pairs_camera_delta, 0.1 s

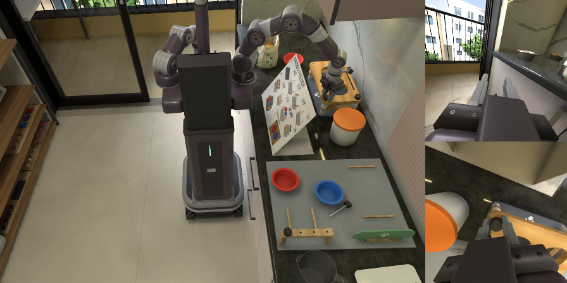R 556 -216 1626, 4 64 77, -53 -64 56, 28. L 33 -560 2123, 46 -70 55, 89 34 -32, 36. Base. Camera 1260, -4 -64 -77

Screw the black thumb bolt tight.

R: position x=+0 y=+0 z=+0 rotation rx=+0.0 ry=-0.1 rz=+0.0 grip=+10 | L: position x=+0 y=+0 z=+0 rotation rx=+0.1 ry=+0.0 rz=+0.0 | base forward=+0 left=+0 turn_left=+0.0
